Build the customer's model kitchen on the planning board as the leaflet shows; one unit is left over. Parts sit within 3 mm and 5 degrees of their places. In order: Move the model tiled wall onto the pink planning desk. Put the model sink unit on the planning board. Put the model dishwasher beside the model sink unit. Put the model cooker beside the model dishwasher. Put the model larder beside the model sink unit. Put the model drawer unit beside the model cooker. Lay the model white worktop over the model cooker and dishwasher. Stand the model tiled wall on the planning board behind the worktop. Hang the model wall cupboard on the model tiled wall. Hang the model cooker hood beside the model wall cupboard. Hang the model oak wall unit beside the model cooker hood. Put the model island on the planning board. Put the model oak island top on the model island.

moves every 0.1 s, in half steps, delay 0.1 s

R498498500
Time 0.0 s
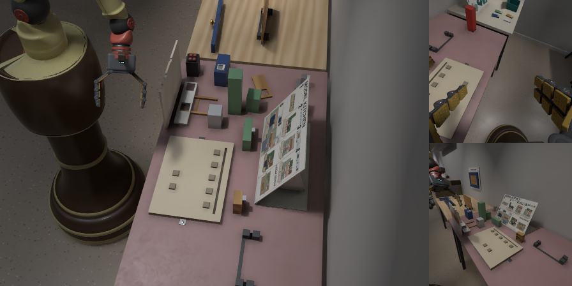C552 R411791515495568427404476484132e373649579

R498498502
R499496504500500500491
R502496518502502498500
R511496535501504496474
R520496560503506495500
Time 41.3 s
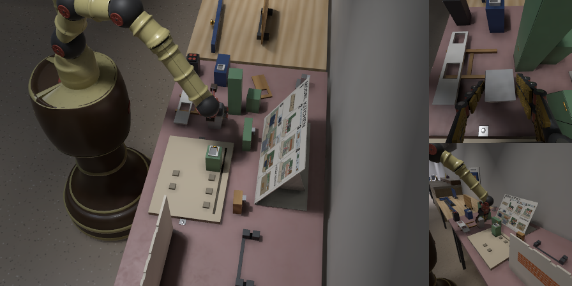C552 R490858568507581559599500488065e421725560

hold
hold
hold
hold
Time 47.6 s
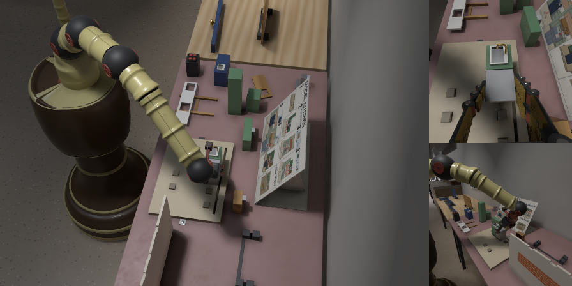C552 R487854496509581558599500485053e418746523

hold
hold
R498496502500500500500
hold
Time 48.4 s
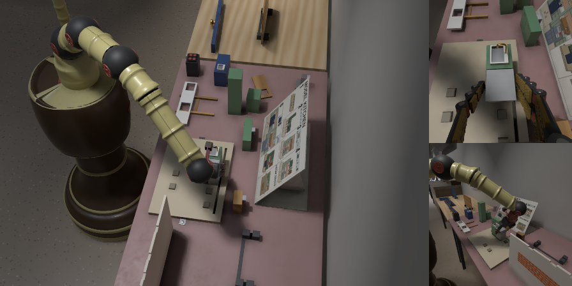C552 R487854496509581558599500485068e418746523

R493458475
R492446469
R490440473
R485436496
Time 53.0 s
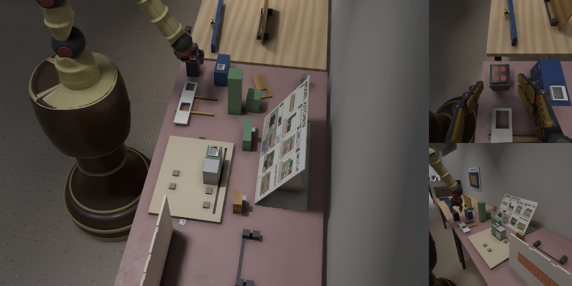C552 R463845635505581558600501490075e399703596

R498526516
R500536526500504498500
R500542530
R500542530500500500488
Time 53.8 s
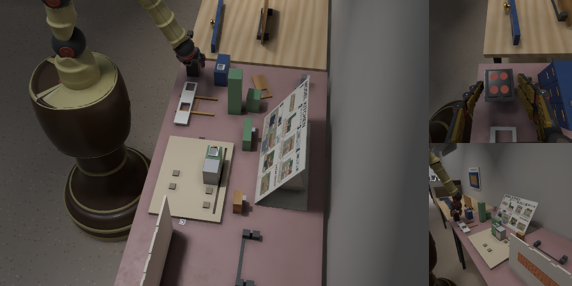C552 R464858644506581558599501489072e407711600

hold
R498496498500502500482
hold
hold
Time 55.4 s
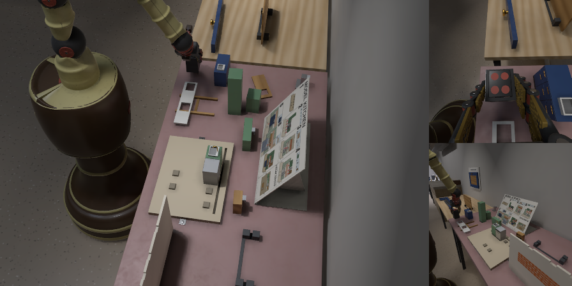C552 R464848642507581558599500487053e402706599

R500432425
R500440411
R503448401500500500500
R502456397
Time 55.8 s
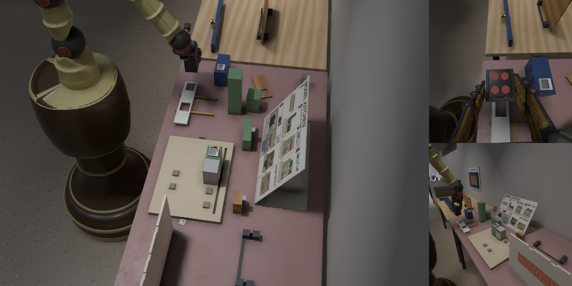C552 R464835626507581558599500487053e393698593

R502460395
R505460390
R506462382
R506464378
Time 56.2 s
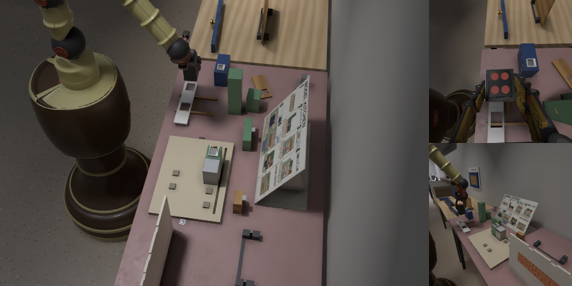C552 R465827604508581559599500487053e390696586

R506466380
R506470384498502500500
R507474388
R507476388
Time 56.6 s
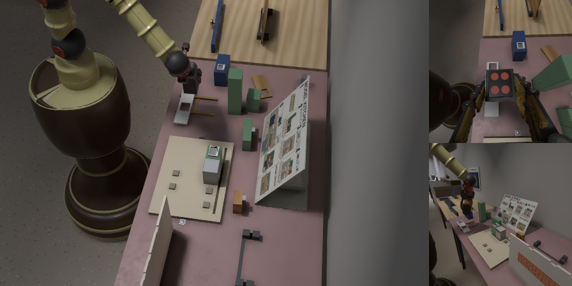C552 R466821579508581558599500486053e390695577

R508478384
R510482380
R514486379
R514490379
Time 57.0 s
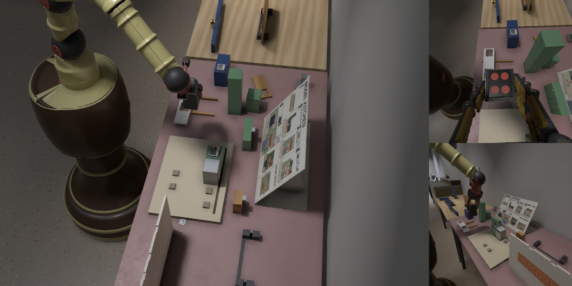C552 R468817555508581558599500486053e393698566

R514492379
R514494383500502500500
R515498387
R516502385
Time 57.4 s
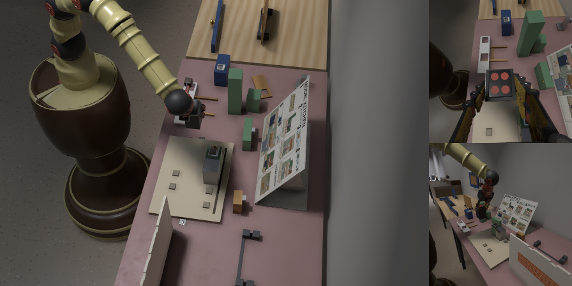C552 R471816530508580559599500486053e399705553

R518504380
R520508378498502500500
R520512380
R521516386
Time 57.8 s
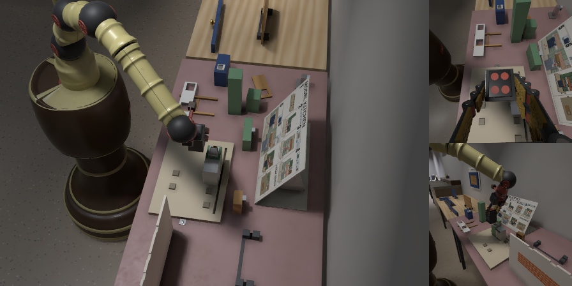C552 R475817504508581558599501485053e404716537

R520520394
R521532402
R523546414
R521568445
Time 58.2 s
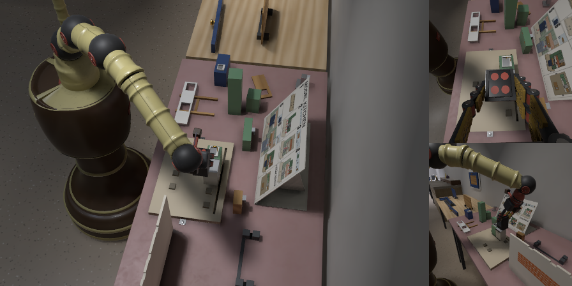C552 R480823482508581558599501485053e410734522

R519584475500502498500
R512586502
R508578513
R504562516
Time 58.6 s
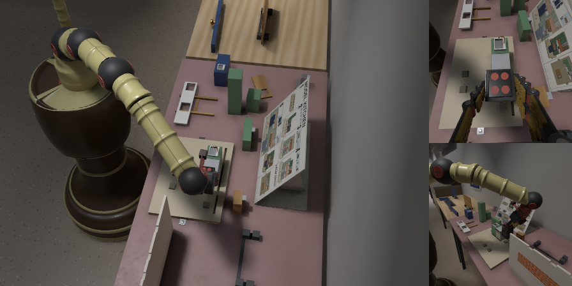C552 R484840477509581559599501484053e415750515

R500548514
R499528508
R497512506
R499502504
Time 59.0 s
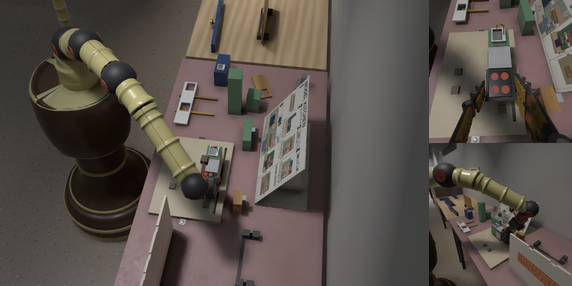C552 R484849478509581558599500484053e416754515

hold
hold
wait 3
R497494506
hold
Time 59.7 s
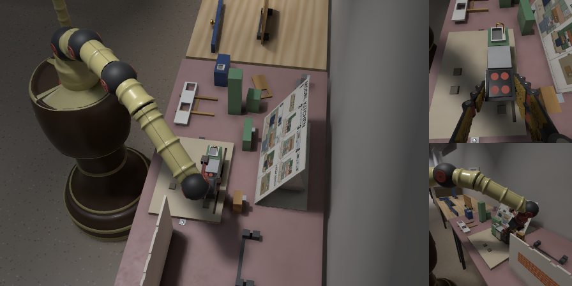C552 R484850479509581558599500484053e416755515

R497494506
hold
hold
hold
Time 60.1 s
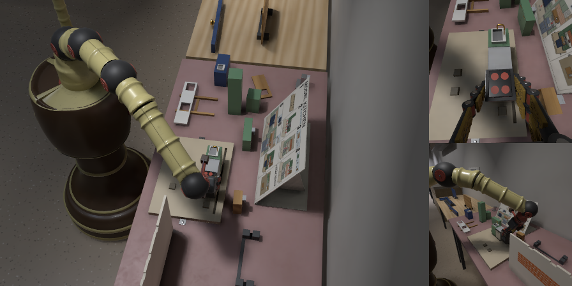C552 R484850479509581558599500484053e416754515

R499496504
R499500508
R500502512
R499502510
R499502506
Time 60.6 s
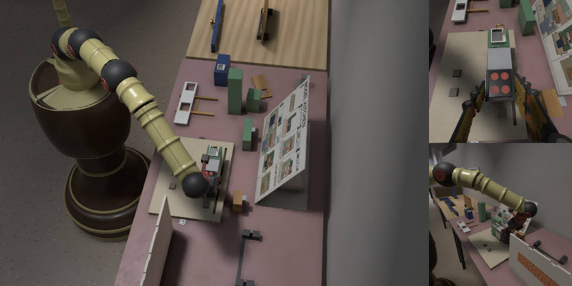C552 R484851481509581558599500484053e416753516

R496506503
R496508503
R498508502
R498506502
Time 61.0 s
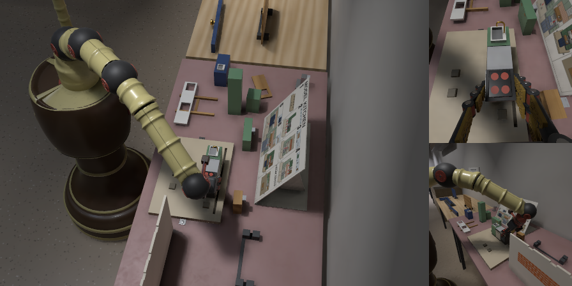C552 R484853481509581558599500484053e417754516

R498506502
R496502503
hold
hold
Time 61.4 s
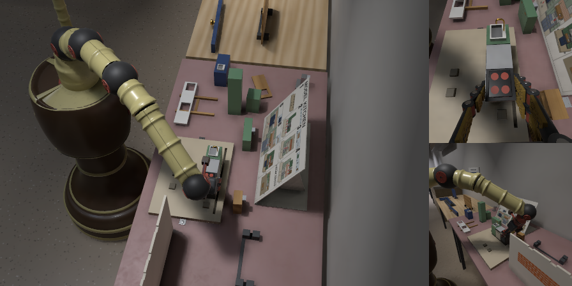C552 R485854481509581558599500484053e417755516

R496500503500500500515
R496498503
hold
hold
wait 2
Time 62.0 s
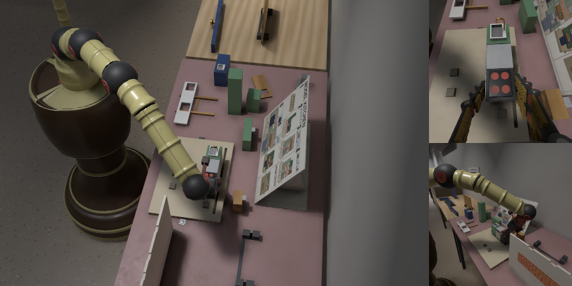C552 R484854481509581558599500484059e417755516

R498494502
hold
hold
hold
R498492500
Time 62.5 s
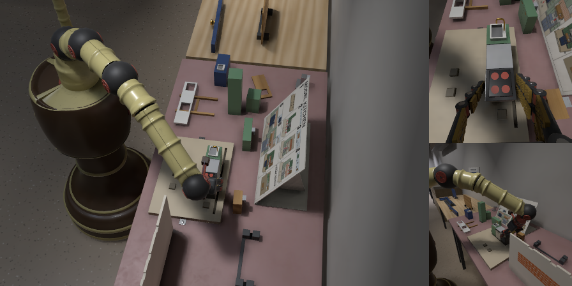C552 R484854481509581558599500484068e417755515

R497486496
R494472485
R493458475
R492446471500500498500
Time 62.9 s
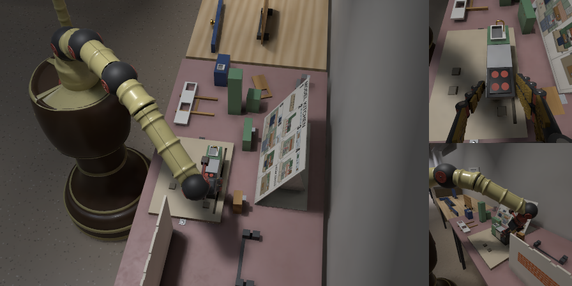C552 R484851478509581558599500484068e416755515

R492440473499498496500
R499432490496492486500
R504426516493486477503
R511426551488480469500
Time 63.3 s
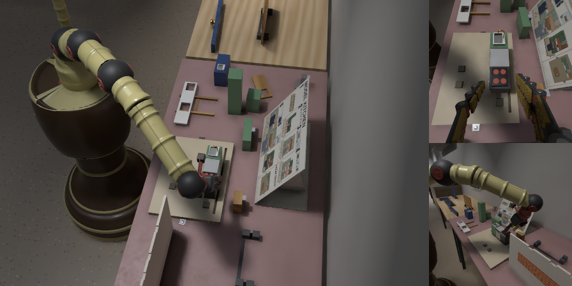C552 R484839474513581557599493488068e414752514

R515432579485476464505
R517444597483474462500
R520450600479474463500
R521454606477472463500
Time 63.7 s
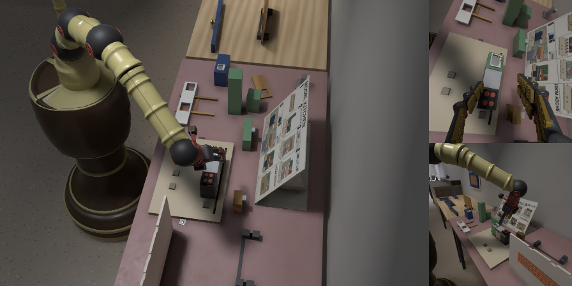C552 R488826491525583550594467507073e408729527

R519454610473470463504
R516458615471468466500
R516458619467468468503
R515460621466468470500
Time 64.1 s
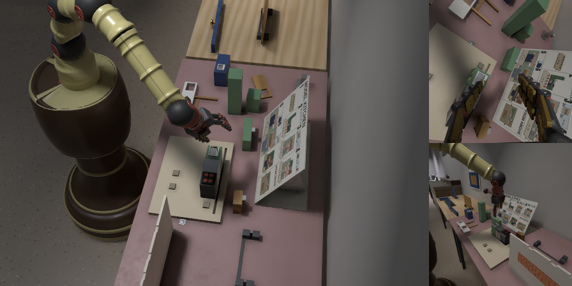C552 R492818514537584540579449535078e401710547

R513460621464468475500
R508462620463468477500
R508464620463468481500
R504466621461468483500
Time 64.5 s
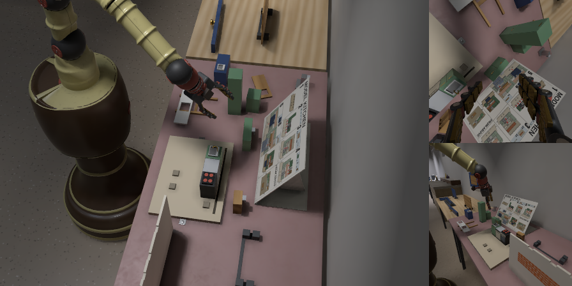C552 R496811539545586525557451565079e391698569

R504466619462468487500
R498472619462468489500
R494476618461466493500
R486484617461468495500
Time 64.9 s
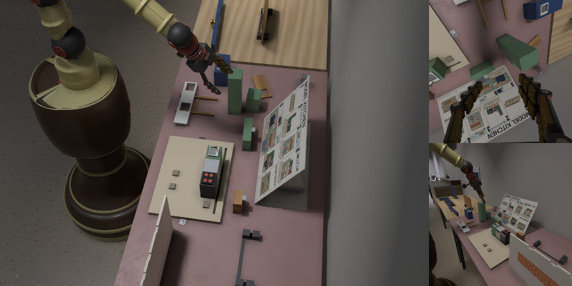C552 R496805564548587511536469588079e380692585

R483492609463468497500
R484510593470472500500
R494524572476476501500
R505538540484484502500
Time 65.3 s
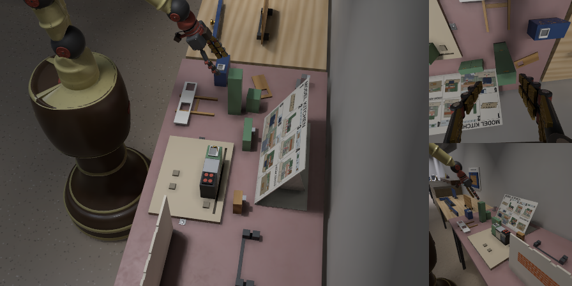C552 R494806585548588498515494599079e373688594

R512540514492492503500
R510530501
R506512499
hold
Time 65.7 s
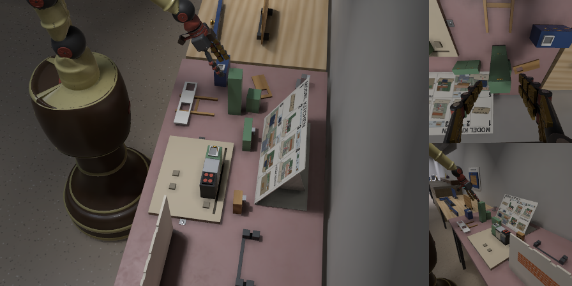C552 R497813589547588496510500600079e379690595

hold
hold
R500498498
hold
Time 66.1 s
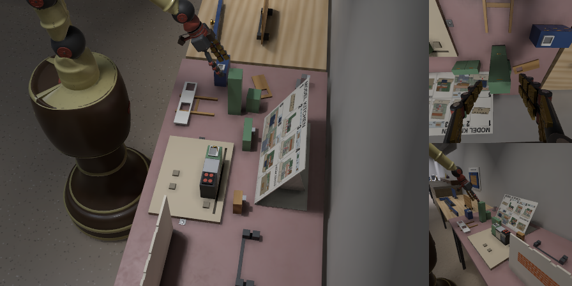C552 R496813589547588496510499600079e379690595

hold
R497496496
R497498494
hold
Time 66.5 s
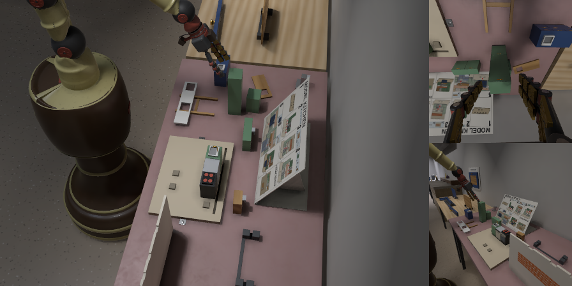C552 R497813589547588496510499599079e380690595

hold
hold
R502500498
R505504495
R513518494
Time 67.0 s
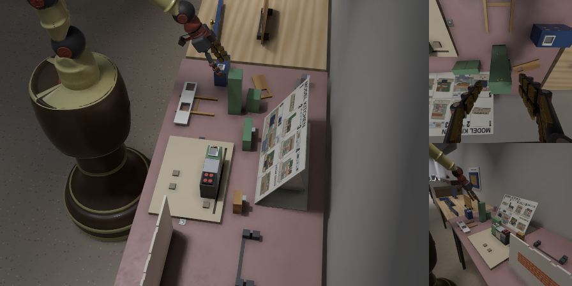C552 R497814589547588496510499600079e380691595

R522530495500502498500
R526542496
R528546496
R526550496
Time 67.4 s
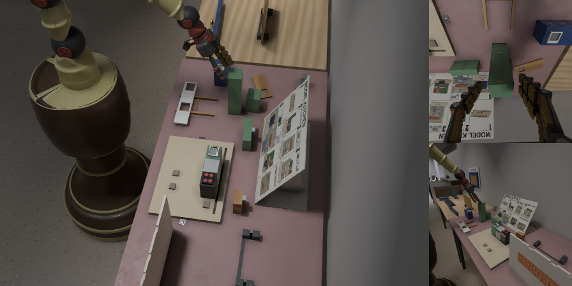C552 R501820588547588495511499599079e387693595

R526550496
R524550497
R524546497500500500489
R518534496
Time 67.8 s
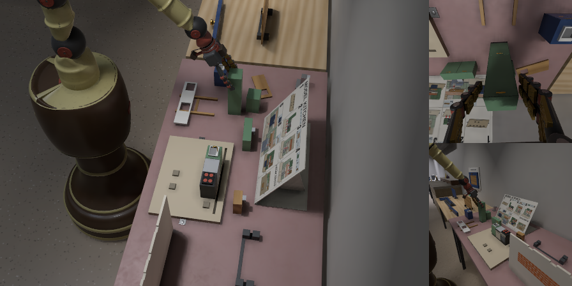C552 R507832587547588495511500599079e398699594

R510518497
R502504498
hold
hold
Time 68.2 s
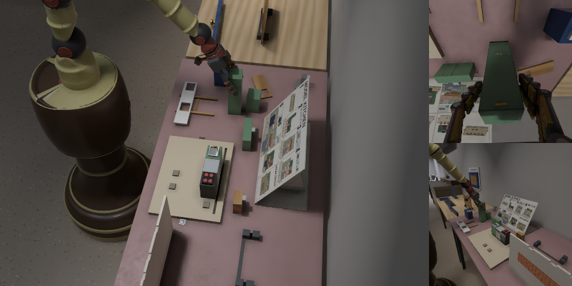C552 R510837587547588495511500599076e403702594

R498498498500500500481
hold
hold
hold
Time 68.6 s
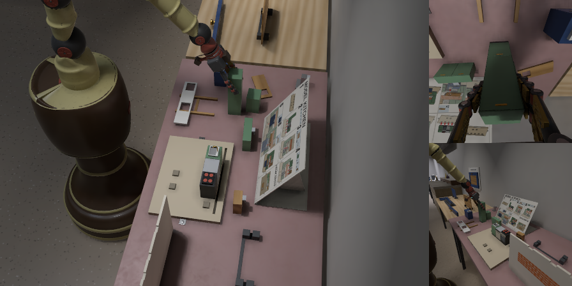C552 R510837587547588495511500599059e403702594

hold
hold
hold
hold
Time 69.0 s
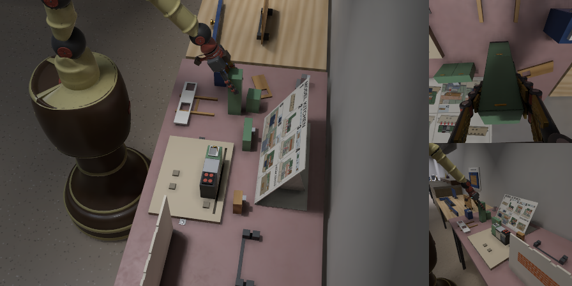C552 R510837587547588495511500599059e403702594

R498492498
R498486498
R500468498
R497452494
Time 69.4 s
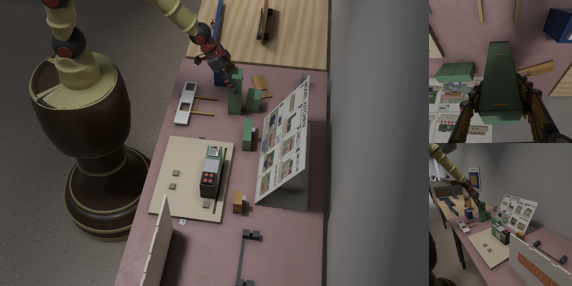C552 R510836587547588495511500599058e402702594

R494438483
R487436467
R482442444500502500500
R476454425
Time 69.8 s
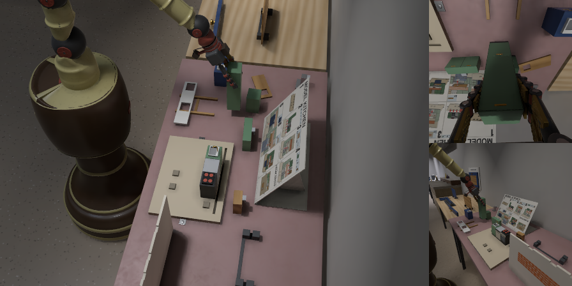C552 R509824582547588495511499599058e396697593

R474464413500502498500
R470474411500502500500
R467478408500504500500
R466480402
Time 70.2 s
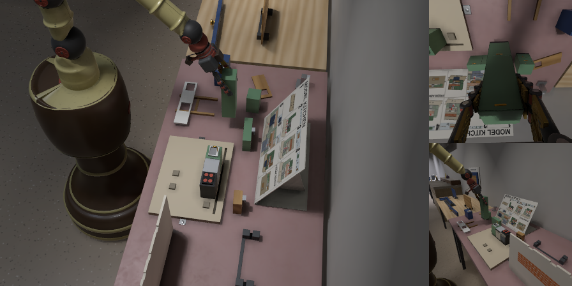C552 R503818565547588495512499599058e389694588

R466484398
R468490397498502500500
R468500399498504500500
R469510405
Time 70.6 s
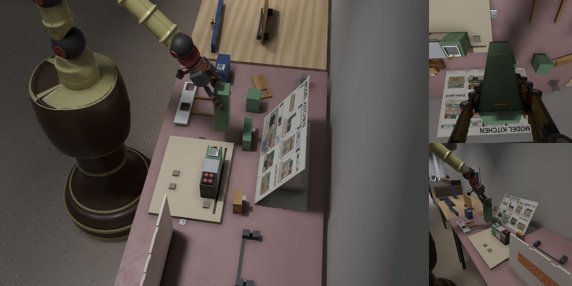C552 R497816544547588495513498599058e385694582

R476528425
R485540448498502500500
R490548471
R494540487
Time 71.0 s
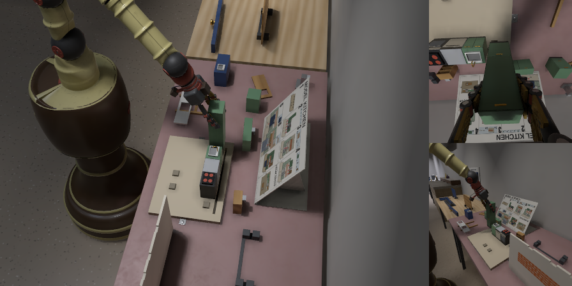C552 R492823529547588494515499599058e387698576

R494526497
R496510499
R496500501
hold
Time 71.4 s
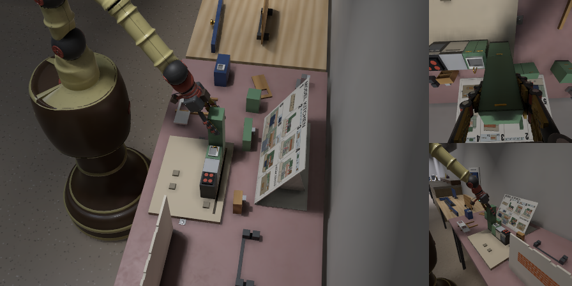C552 R492828528547588494515499599058e389701574

hold
R498496502
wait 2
R499494504
R497494506
hold
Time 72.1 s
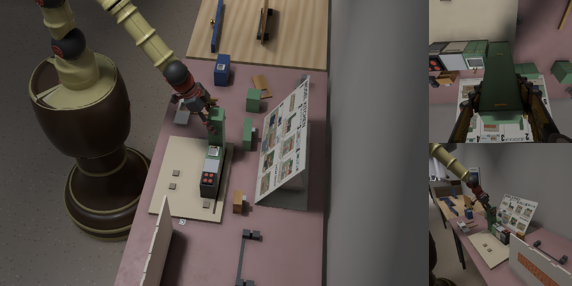C552 R492828528547588494515499599058e390701574

hold
hold
R498496498
R497498494
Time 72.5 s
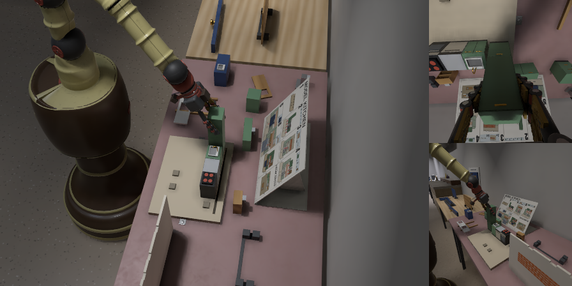C552 R492828528547588494515499599058e389701574

R497500492
R495502493
R497502496
R498504500
